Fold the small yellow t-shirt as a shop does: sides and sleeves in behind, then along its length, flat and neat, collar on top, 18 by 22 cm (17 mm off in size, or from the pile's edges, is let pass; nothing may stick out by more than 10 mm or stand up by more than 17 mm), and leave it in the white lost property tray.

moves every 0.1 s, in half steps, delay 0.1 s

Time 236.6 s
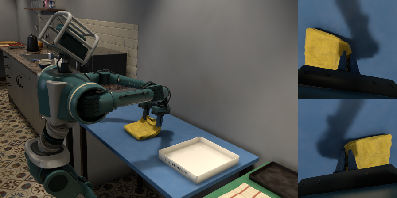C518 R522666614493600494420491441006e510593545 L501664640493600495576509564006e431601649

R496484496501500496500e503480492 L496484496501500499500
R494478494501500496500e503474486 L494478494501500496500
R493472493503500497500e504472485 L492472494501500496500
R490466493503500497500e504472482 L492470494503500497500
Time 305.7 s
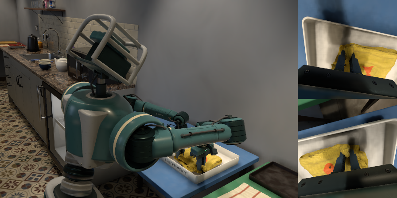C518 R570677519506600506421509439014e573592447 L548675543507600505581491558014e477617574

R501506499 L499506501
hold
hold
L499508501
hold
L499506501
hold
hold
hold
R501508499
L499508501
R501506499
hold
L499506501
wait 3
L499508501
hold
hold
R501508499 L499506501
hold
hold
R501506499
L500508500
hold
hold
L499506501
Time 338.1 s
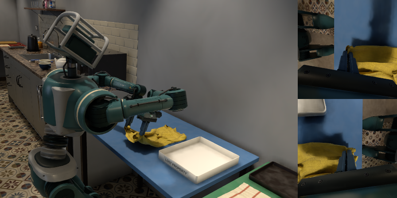C518 R497657561473594479433467433002e531585502 L476655585474594480582533546004e429603640

R497504497499500501500e499494501
R499500499
hold
R500500500
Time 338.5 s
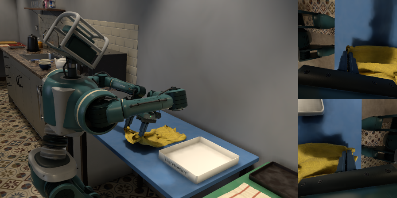C518 R496657561473594479434466433002e531585503 L475656584473594479582534546004e429604640

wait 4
R499502499 L496502499
R496506496 L493506496500502500500
R490510493501498499500 L489510491
R487514490 L486514489499502499500
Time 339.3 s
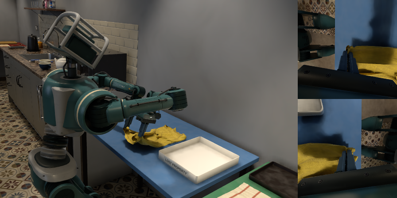C518 R495658560473594479434466433002e531585503 L474657584473594480582534546004e429604640

R483520488503496500500 L482520487500502497500
R482524487 L480524486500504497500
R483528486501496499500 L479528484
R483530486501496499500 L478530483500504497500
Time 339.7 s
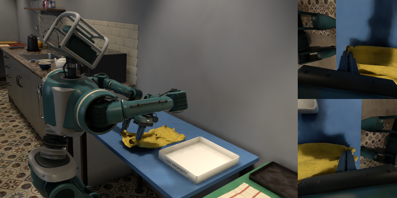C518 R492662558474594480435467431002e532587502 L471661581474594480584532544004e428606641

R483532488504496499500 L479532484500504497500
R485530490504496499500 L483532486501506496500
R487532490503496497500 L485532487501504496500
R489532491503496497500 L486530489501504496500
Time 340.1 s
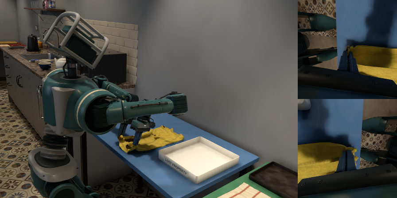C518 R489669555476595481437470429002e532590501 L467668578476595482586530542004e427609641

R492528494504496496500 L489528491501504496500
R494522494504496496500e500504503 L492522494503504494500
R496516496e499498504 L493516496
R497512500503498497512 L496510499501502496510
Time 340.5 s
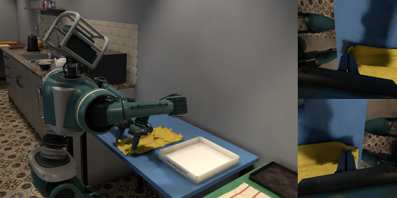C518 R487675554479596483438473426002e532592502 L465673576479596484588526540004e426612641

R499506499 L497506497
R499496499501500499523 L499498499500500500518
R497490497 L497490497
R499484499500500500507 L499484499500500500508
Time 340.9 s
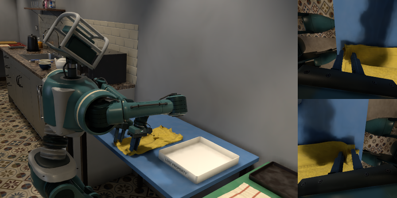C518 R487675553480597484438475426027e532592502 L464674576480597484588525540027e426612641

R501478499 L500478500501500499500
R503474500501500499500 L501474504501500499500e500480503
R506472500 L503470509503500497500e499476504
R508470500503500497500 L506470511e497478506
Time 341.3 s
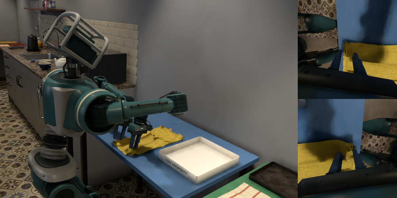C518 R487670553481597485438476425030e532589501 L464669576480597485588524540030e426610641

R513468499503500497500 L507470516503500497500e494476508
R516466499504500496500 L508466520503500497500e491480508
R518466499503500494500 L508466520503500494500e489480508
R516468499503500494500 L508468520503500494500
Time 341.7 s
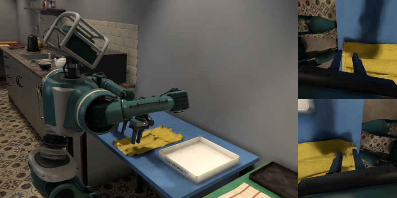C518 R490664553483598487437479425030e532585498 L465662579483598487589521540030e425605643

R517468500504498496500 L508468520504502496500
R517470500504498496500 L510468519504502496500
R518468499503498494500 L511468520503502494500
R517470500503498494500 L510468521504502493500
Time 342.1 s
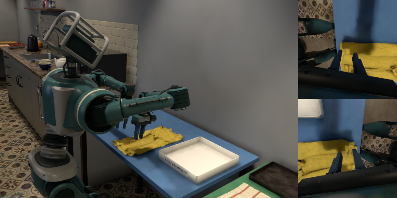C518 R493657553487599490437483424030e532581494 L467655583486599490590517540030e423601644

R518470502504498496500 L510472521506502494500
R517474500504498496500 L508474520504502496500
R517476500504498496500 L510476519503502494500
R516478502503498494500 L510478519
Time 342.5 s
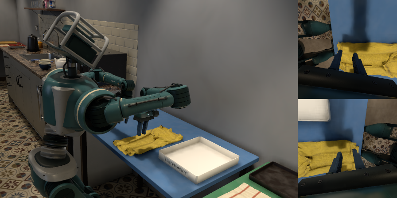C518 R497651553490599492438488423030e532578491 L469649588490599493591512539030e421597645

R514480500503498494500 L508480517503502497500
R511484500 L505484514503500497500
R508490500501500499500 L503490509
L503496506501500499500
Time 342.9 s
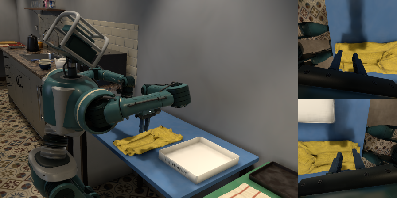C518 R500647553493600494439491422030e532576489 L470646591493600494592509539030e420595646

hold
R500500500
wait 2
R503500506500500500503 L503500503
R507500510 L507500510500498500503
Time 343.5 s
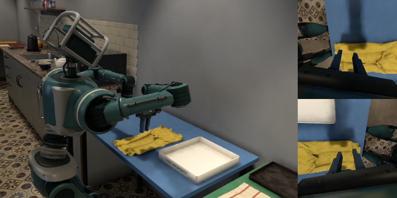C518 R500647553493600494438491422030e532576488 L471645591493600495592508539030e419595646

R512502519500502500500 L512500519499498499500
R518504527500504500500 L517500526499496499500
R522504537500506500500e497500525 L522502531500494497500
R525506543500506500503e495500532 L526504539500494497500
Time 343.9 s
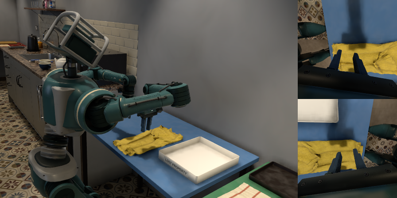C518 R502647557493600494437491423033e531576491 L473645595494600494591508540033e418595646

R529508547500506500500e495504535 L531504546499494496500
R532510553500506500500 L536504549499492496500
R533512560501508499500 L539506551499490496500
R535514564500508497503 L542508554499490496503
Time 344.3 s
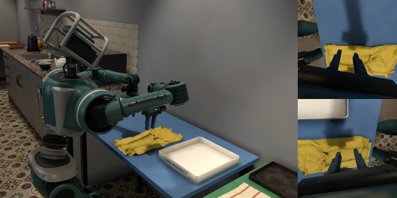C518 R508649567492600494434491425036e530578499 L479646604497600493589506545033e417596647

R536516566499508499500 L543508556500490494500
R533516565500508500500 L543508553500490494500
R533520568501510499500e481516561 L546508553500490494500
R532522570501510499503 L547510554499492493500
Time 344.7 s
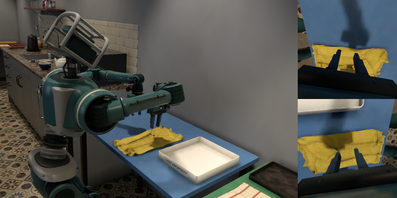C518 R515652580493600494430491430039e528582510 L488648615500600492586504551036e418597646

R530524568501508499500 L547512554497492491500
R529524567501506499500 L546514550497492491503
R525524563500506497500 L542514543499494493500
R520526558500506497500 L538514542499494493500
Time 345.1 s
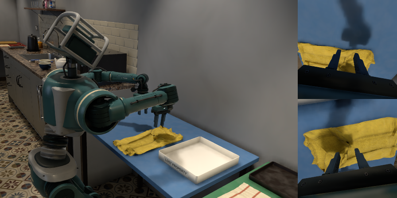C518 R521657594493600495426491434042e523587523 L498650626506599490583500556039e421599645

R518526553501506499500 L536514537499494493500
R518524547503506497503 L532514533497494494500
R514520540 L527512524497496494500
R509518533501504499500 L522510520499496496500
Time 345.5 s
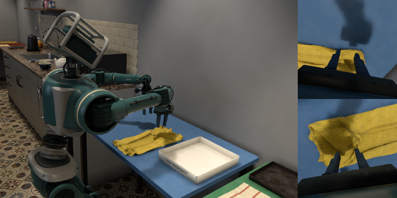C518 R525662605494600495423492437042e515594535 L506653634511599489580498559039e424601643

R507512524 L515506516
R505508514 L513504510500498497500
R504504507
R500502503
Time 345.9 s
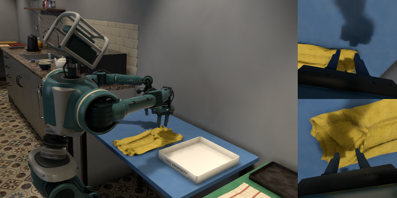C518 R527665610494600496422493438045e509598541 L509654637513598488579497561039e427602642

hold
R500498500499502499500
hold
R500500500500500500500
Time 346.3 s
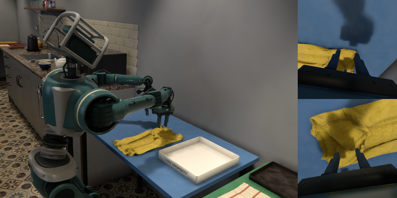C518 R527665611494600496421493439045e508599542 L509654637514598488579496561039e426602642

hold
hold
hold
R499504501
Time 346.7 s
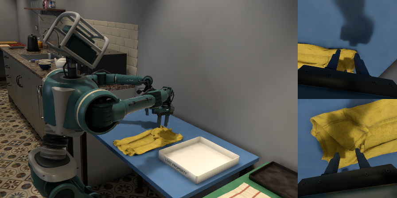C518 R527665611494600496421493439045e508599542 L509654637514598488579496561039e426602642

R499508501501500499500
R499514501
R499516501501500499500
R496522501501500499500
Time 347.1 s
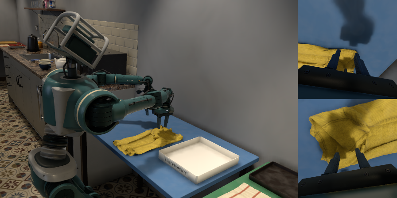C518 R527667611495600496421494439045e508599542 L509654637514598488579496561039e426602642

R493526501503500497500
R497530500501500496500
R497530500501500496500e500506500
R497526500
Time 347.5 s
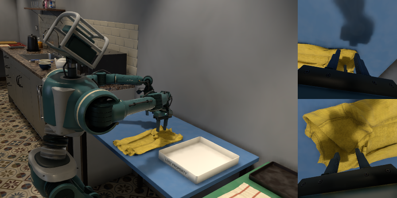C518 R526672611497600497421496439045e509601541 L509654637514598488579496561039e426602642

R499520499501500499500
R500514500501500499500
R500510500501500499493
R496506499
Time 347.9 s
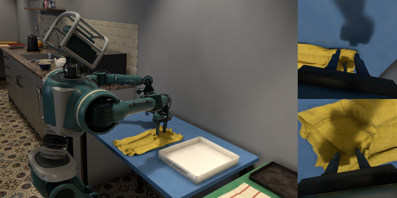C518 R526676611499600499421498439045e509603541 L509654637514598488579496561039e426602642

R493502493500500500490
R493500493500500500490
R493500493500500500490
R492500494500500500490
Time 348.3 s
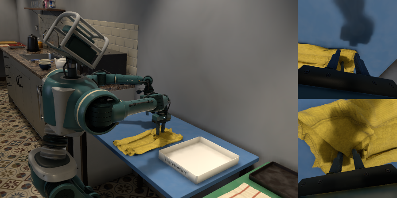C518 R524677610499600499421498439024e510602539 L509654637514598488579496561039e426602642

R490498493500500500490
R493500493500500500491
R492500494500500500494
R490500493
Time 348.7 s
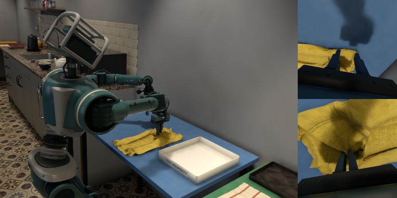C518 R523677608499600499421498439004e512601538 L509654637514598488579496561039e426602642

R490500493500500500495
hold
hold
hold
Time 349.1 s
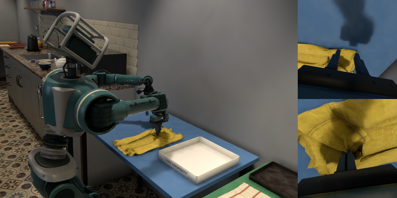C518 R521677607499600499421499439003e514600536 L509654637514598488579496561039e426602642

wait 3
R500494500
R501488499
R506478497501500499500
R507472496503500497500
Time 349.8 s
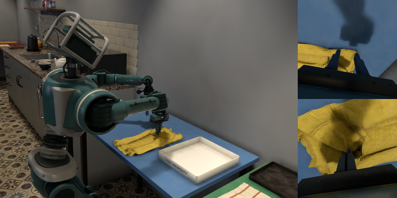C518 R521675607499600499421498439003e514600536 L509654637514598488579496561039e426602642

R510466493506500500500
R511466492506500503500e517474478
R513468490506500506500
R513472490506500506500
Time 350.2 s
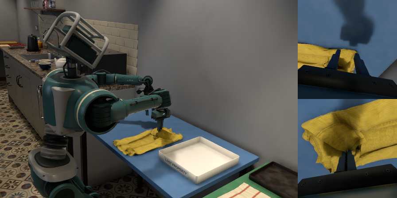C518 R524668606499600503421500439003e517595532 L509654637514598488579496561039e426602642

R511480492504500504500
R509486494503500503500
R503494497
hold
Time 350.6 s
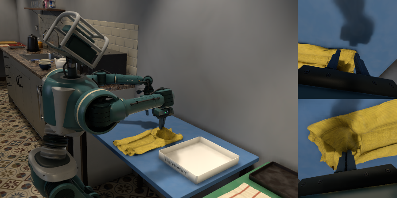C518 R526665604496600505421500439003e520593529 L509654637514598488579496561039e426602642

R500500500
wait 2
R501496499 L501500499
R504492496501500501500
R507486493504500501500 L504502496501500501500
R511482489506500503500 L506502494
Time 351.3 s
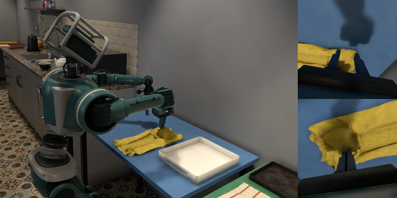C518 R526663604495600506421500438003e521592528 L510654637514598488579496561039e427602642

R516478485504500504500 L509502489503500503500
R519474482506500506500 L510504487
R520472480507500504500 L514506483504500501500
R523474478507500504500 L516508482504500501500
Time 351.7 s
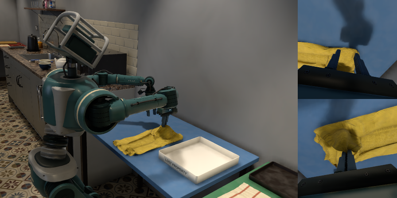C518 R529659600492599510421500439003e524591523 L511655635512599490579497561039e429601640

R526476475507500507500e516486462 L520508478503500503500
R527478471507500507500e518492458 L522510476503500503497
R529480469508500506500e519498454 L526512472504500504500
R527484468510500507500e519502456 L529512469504500504500
